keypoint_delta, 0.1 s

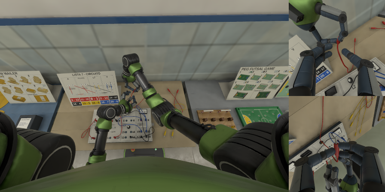R -67 685 403, 31 87 -39, 85 -44 -28, 6, tips 0 -12 129, 12 12 131, -12 11 131. L -93 669 359, 19 44 88, 79 46 -40, 23, tips 0 21 146, 12 -19 147, -12 -19 147. Base. Head 0 62. Camera 905, 0 88 47, 100 0 0

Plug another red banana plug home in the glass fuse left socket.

R500500500505497498495502502t500505497i500497498m500494497 L504502511505503496498499500t500500500i500499500m500500500 B500500500
